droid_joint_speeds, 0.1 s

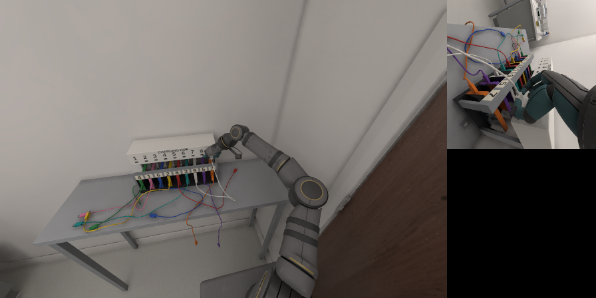R joints 48 69 96 76 -45 61 -77, 597 83 1034, 47 5 -88, -5 100 3, 6, tips 15 26 91, 15 50 92, 5 38 53. Torso joints 516. Base. Camera 26 140 1504, 79 -17 -59, -21 -98 0

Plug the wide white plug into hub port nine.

[-0.02, 0.01, -0.01, -0.02, 0.00, 0.00, -0.01, 1.00, 0.000, 0.000, 0.000, 0.000, 0.000, 0.000, 0.000, 0.000, 0.000, 0.000, 0.000, 0.000, 0.00]
